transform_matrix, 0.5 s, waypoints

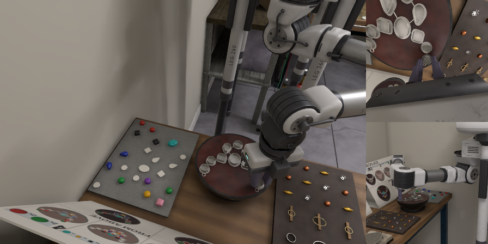R 646 8 92, 0 0 -100, -50 86 0, 22. Camera 994 -75 590, -67 -22 -71, -32 95 1
matrix: -0.864 -0.503 0.004 0.646 -0.503 0.864 0.001 0.008 -0.004 -0.001 -1.000 0.092; gripper: 0.022

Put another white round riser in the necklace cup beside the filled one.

matrix: -0.865 -0.502 0.005 0.652 -0.502 0.865 0.001 -0.057 -0.005 -0.002 -1.000 0.108; gripper: 0.028
